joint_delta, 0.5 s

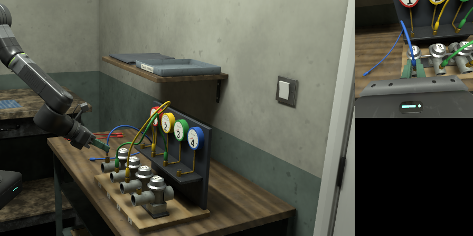R joints 15 22 101 75 43 -105, 545 1 152, 67 50 -55, 60 -80 0, 12. Torso joints 432. Base. Camera 954 -1321 648, -12 96 -27, 99 13 5

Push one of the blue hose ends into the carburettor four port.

R503517504520499472488 B500500500
